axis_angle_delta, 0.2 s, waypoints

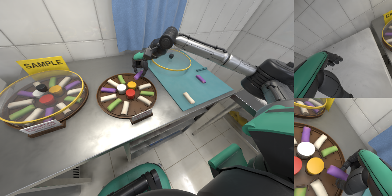R 563 -214 67, -1 0 -100, 86 51 -1, 10, tips 16 29 124, 16 64 125, 7 45 63, -10 43 56, -22 42 50. L 337 480 299, 0 0 -100, -94 -33 0, 96, tips 15 12 123, 21 -106 124, 4 -106 125, -13 -107 122, -28 -104 102. Base. Head -26 38. Camera 180 -38 388, 53 -34 -77, -43 -90 11

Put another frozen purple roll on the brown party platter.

right position: 0.0 0.0 -0.1; rotation: 0.01 -0.84 0.54 0.1; gripper: 0.0; thumb: 0.1 1.4 -0.4; index: 0.2 -1.4 -0.4; middle: 0.0 0.0 0.0; ring: 0.0 0.0 0.0; little: 0.0 0.0 0.0
left position: 0.0 0.0 0.0
base: 0.0 0.0 0.0
